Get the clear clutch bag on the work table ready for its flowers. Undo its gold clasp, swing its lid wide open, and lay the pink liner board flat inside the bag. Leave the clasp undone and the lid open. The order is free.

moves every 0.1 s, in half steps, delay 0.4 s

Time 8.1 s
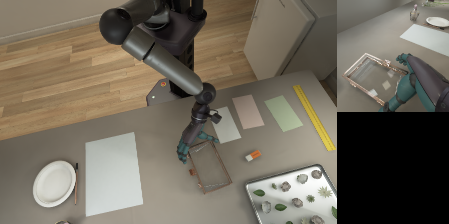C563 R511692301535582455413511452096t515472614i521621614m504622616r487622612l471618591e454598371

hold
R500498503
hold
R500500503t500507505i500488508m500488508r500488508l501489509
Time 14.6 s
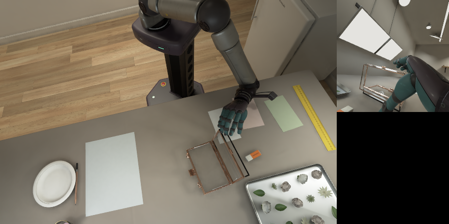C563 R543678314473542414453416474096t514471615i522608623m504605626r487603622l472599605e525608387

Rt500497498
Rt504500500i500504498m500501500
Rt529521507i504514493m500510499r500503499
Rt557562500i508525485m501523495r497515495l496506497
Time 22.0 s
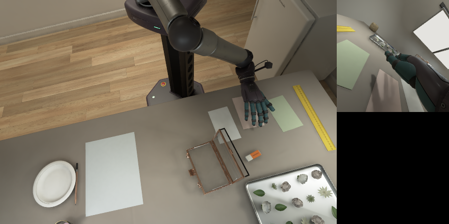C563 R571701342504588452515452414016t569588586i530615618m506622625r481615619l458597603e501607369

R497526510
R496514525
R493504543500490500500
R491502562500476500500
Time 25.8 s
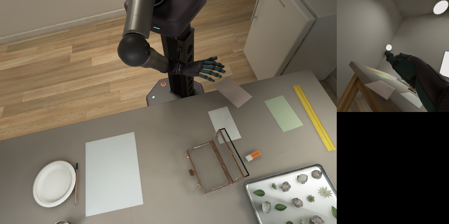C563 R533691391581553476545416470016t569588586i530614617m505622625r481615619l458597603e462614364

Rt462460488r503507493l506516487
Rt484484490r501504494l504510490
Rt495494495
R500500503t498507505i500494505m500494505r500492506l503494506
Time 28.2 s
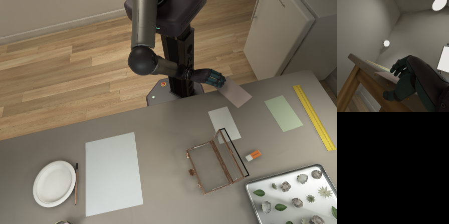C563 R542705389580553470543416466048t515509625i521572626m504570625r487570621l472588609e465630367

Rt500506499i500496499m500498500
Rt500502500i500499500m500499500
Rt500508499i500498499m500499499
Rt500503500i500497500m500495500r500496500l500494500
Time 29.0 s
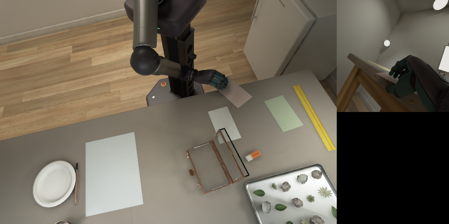C563 R546706388579553470543416466023t515526624i521564625m504565625r487567621l472569610e466630367

Rt500506500i500495500m500495500r500495500l500494500
Rt500506500i500494500m500499500r500495500l500494500
Rt500501500i500495500r500495500
Rt500503499m500497499l500496499
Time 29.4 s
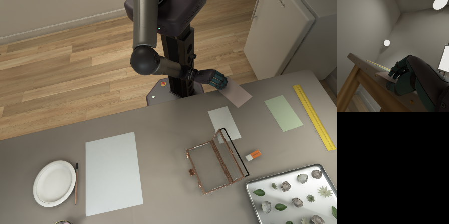C563 R546706388579553470543416466014t515531625i521560625m504560625r487561621l473562610e466630367

Rt500508498i500498499m500496499r500498499
Rt501513496i500497498m500496498r501497499l500498500
Rt501516495i499495498m501495498
Rt501514495
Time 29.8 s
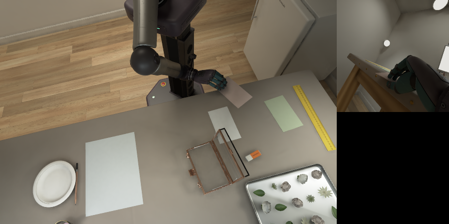C563 R546706388579553470543416466007t515534625i521554626m504558626r487557622l472554610e466630367

Rm501493497r500496498
Rt501512496i500495498r500495498
hold
R500498503
R500488503
R500472500
R503448493e501448486
R507426482
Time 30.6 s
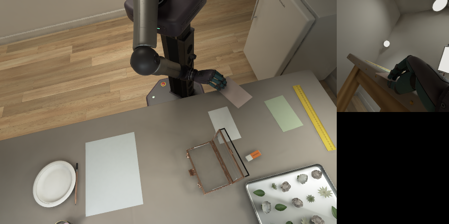C563 R546705388580552469542416467003t515537624i521552625m504557626r487557622l472552610e466631367

R511406470
R513392462
R508388455500502500500t501507498m500498499r500500501
R496392451t501505499i500496498m500499500r500501500
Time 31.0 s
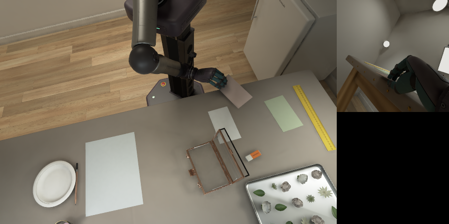C563 R546701387580552470542416466000t515539623i521552625m504555625r487554621l472551609e466628366

R476404447500506500500
R451418443500510500500r500499500l500499500
R427434437501516498500i499495498r500501500
R408446432503518500500
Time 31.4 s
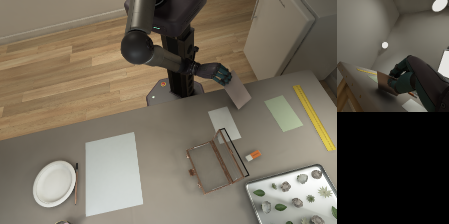C563 R548684380579553470543416466000t516540623i521553625m505553624r488553621l472551609e465611363

R397454430503520500500r500499500
R392458430503520500500i500494498r500501500e437422531
R390460430503520500500
R391460428503520500500r500499500
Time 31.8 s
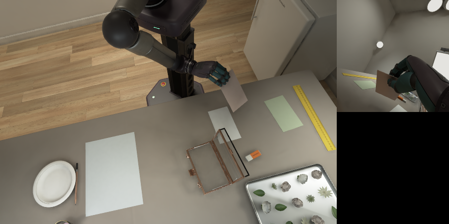C563 R540671370577553465541417463000t516540623i521553625m505553625r488553621l472551610e457594364

R391460428503520500500m500498499r500501500
R397462428503520500500
R409468425502518501500t500505498r501500500l501499499
R427476421502516501500r500501500
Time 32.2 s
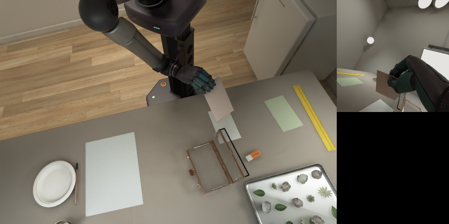C563 R523665358573554458536417457000t516540624i521553625m505553625r488554621l472551610e446582369

R451488417502512501500
R473500415
R497510411500506500500
R515518407
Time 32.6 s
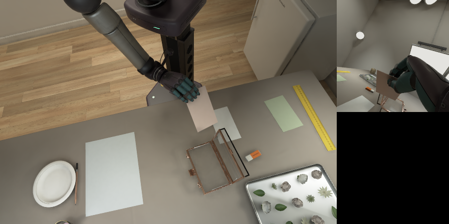C563 R507659345568555452532418452000t516540623i521553625m504553625r488554621l472550609e438571376

R526524406500502500500
R531526404t500506499i499494498
R531526404t500507498i499493498
R528524410t500509497i499492497
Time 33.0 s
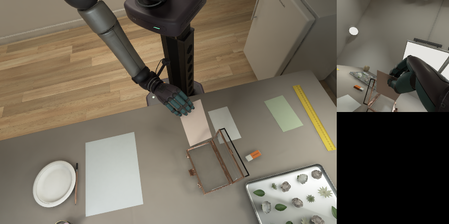C563 R503660331566555449530419450000t516540623i521553625m504552624r488555621l473550609e438569377

R523516436
R512508466
hold
Rt500505499i500494498m500499500
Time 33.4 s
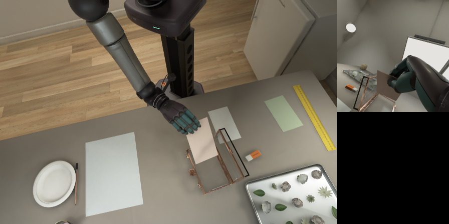C563 R507664315566555449530419450000t516540624i521553625m504552624r488555621l473550609e442575373

hold
hold
R505510484500502500500
R510520465500504497500
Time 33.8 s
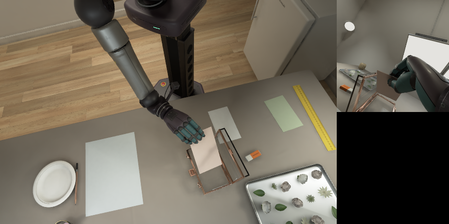C563 R510666309566555449530419450000t516540623i521553625m504552625r488555621l473550609e444579370

R516528448501506496500
R517530444501506496500
R515532453
R512534463501504498500
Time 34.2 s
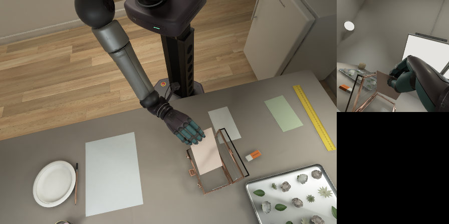C563 R510667307566555449529419450000t516540624i522553626m504553625r488555621l473550609e445579370

R507536475l501499500
R505536484
R504538488502500501500
R503538493
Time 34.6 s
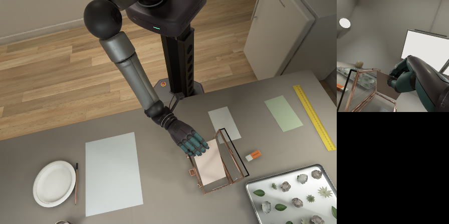C563 R513672299566554448526419448000t516540624i522553626m504553625r488555621l473550609e447587368

R500538503
R496538515
R493538522
R493540525
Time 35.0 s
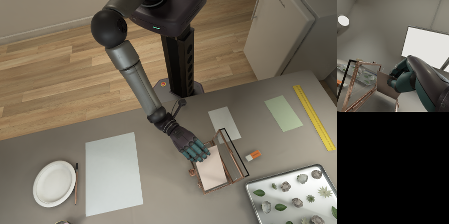C563 R514678295565555448526419447000t516540624i522553626m504552625r488555621l473550609e449593366

R493540522t500507498i499493498l499499500
R495538519
R495534516
R496530515l501500500
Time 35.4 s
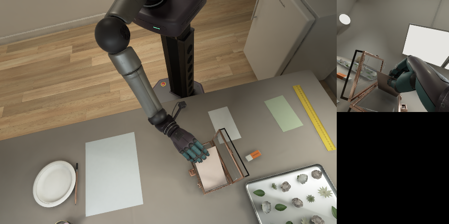C563 R513685297565555448526419447000t516540624i522553625m504553625r488555621l473550609e450599365

R497520510
hold
R499504504
hold
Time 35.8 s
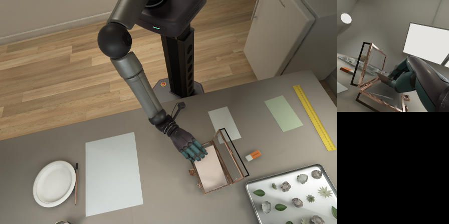C563 R513691299565555448526419447000t515539625i521552626m504553625r488555621l472549609e449604365

hold
hold
Rt500504499i500497499m500499500
R500496503t500501500i500500501m500499500
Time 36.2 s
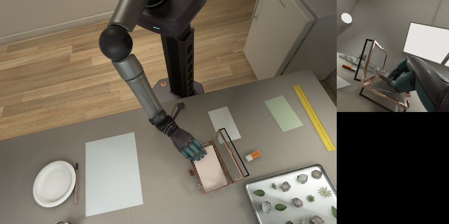C563 R512693300565555448526419447000t515538625i521551626m504553625r488555621l473550609e449606365

R498494506t500498500i500502500m500502500r500502500l500502500
R497492510t500496500i500504500m500505500r500505500l500505500
R494492521t500494500i500511501m500508500r500507500l499514501
R491490531t500495500i500508500m500506500r500504500l499512500
R487484546
R483474556r500500501
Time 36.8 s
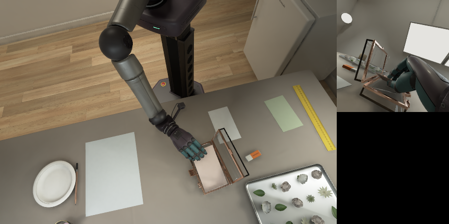C563 R512693300565555448526419447002t515536625i521553626m504554625r488556621l473550609e449606365

R483448556501500498500
R484426552t500501500
R488410537
R493414528
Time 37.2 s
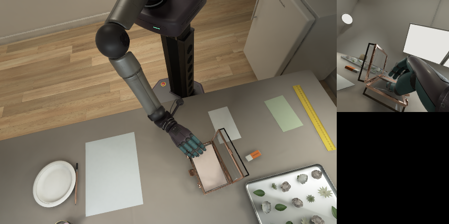C563 R511692304565555448526419447015t515531625i521561626m504561625r488561621l473563609e448604366

R496438515
R498464509
hold
hold
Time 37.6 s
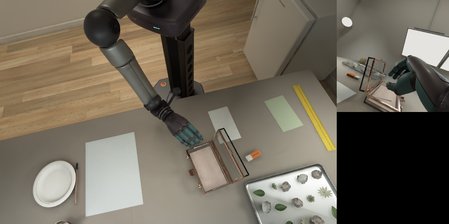C563 R508680312565555448526419447014t515532625i521561626m504561625r488561622l472563609e444593367

hold
hold
R496474515t500489500i500511500m500511500r500509500l500510500
R492450527t500478500i499520500m500521500r500523500l501520501
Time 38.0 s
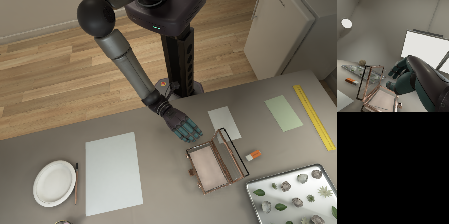C563 R508674313565555448526420447014t515532625i521561626m504561625r488561622l472563609e443586369

R490430535t500477499i499522500r500522500l500521501
R489424540t500484499i500516500m500516500l501513500
R489422540r500507499l500506499
R489420540l500503499
R488420541e500420538
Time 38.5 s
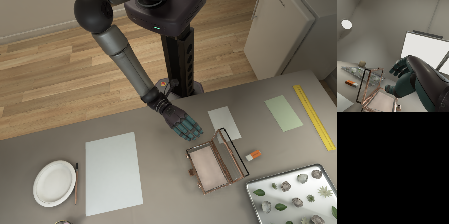C563 R507670315565555448526419447043t515518625i521575626m504575626r487576622l473578610e442583370

R487424538
R492446529
Rl499503499
R498488509
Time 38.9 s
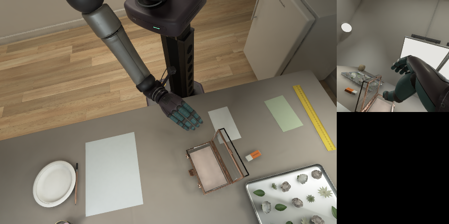C563 R505658321565555448526419447065t515507624i521587626m504587625r487587621l473588610e440571375

hold
hold
hold
hold
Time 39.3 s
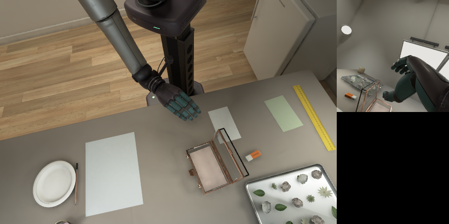C563 R504650325565555448526420447065t515506624i521587626m504587625r487587621l473587610e440561380

hold
hold
hold
hold
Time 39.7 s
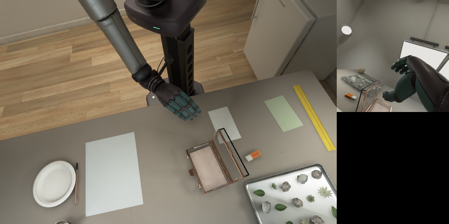C563 R504649325565555448526419447065t515506624i521587626m504587625r487587621l473587610e440560380

hold
hold
hold
hold
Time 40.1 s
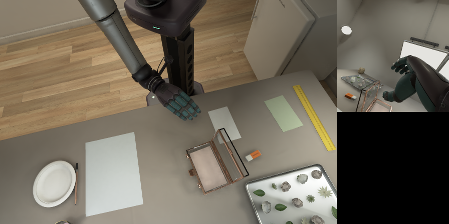C563 R504649325565555448526419447065t515506624i521587626m504587625r487587621l473587610e440561380

done
